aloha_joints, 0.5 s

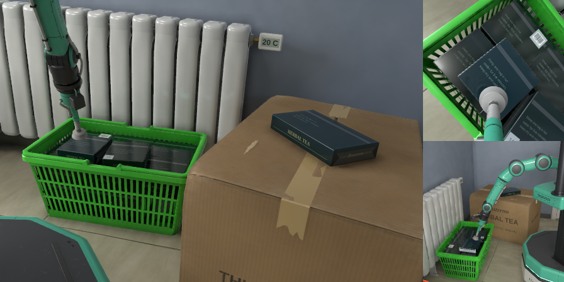R joints -57 78 13 60 0 10 135, 378 498 288, 18 28 -94, 95 18 24, 0. Torso joints 363. Camera 103 -576 758, 53 75 -40, 83 -55 7
[-1.001, 1.353, 0.222, 1.051, 0.005, 0.170, 2.351, 0.00, 0.363]

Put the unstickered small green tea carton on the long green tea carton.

[-0.998, 1.600, 0.144, 0.811, 0.020, 0.232, 2.334, 0.00, 0.363]
